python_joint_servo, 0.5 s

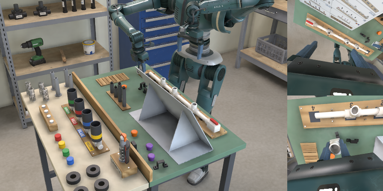R joints 75 34 -95 108 -94 84 78, 362 -104 122, -20 2 -98, 8 100 0, 28. L joints -34 130 43 118 120 -77 50, 383 242 344, 0 0 -100, 0 -100 0, 110. Torso joints 490. Base. Camera 1554 1145 997, -59 -61 -52, -72 69 1
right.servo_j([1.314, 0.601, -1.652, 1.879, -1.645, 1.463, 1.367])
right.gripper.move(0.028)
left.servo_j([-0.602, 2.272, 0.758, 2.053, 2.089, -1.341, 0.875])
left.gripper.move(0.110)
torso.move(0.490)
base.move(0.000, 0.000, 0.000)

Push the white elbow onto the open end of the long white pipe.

right.servo_j([1.334, 0.739, -1.822, 2.219, -1.824, 1.513, 0.742])
right.gripper.move(0.000)
left.servo_j([-0.603, 2.273, 0.758, 2.055, 2.087, -1.339, 0.876])
torso.move(0.491)
